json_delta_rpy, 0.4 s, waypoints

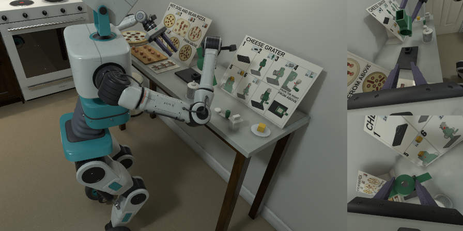R 588 25 164, 45 61 -66, -34 -56 -75, 70. L 487 284 119, 49 -64 -59, -85 -49 -18, 39. Base. Camera -81 -984 737, 34 72 -61, 92 -39 5

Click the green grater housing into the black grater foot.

{"right": {"position": {"x": -11.4, "y": 40.6, "z": 9.2}, "rotation": {"roll": 22.8, "pitch": 6.8, "yaw": 0.0}, "grip": 0.47}, "left": {"position": {"x": -0.1, "y": -0.1, "z": 0.1}}}
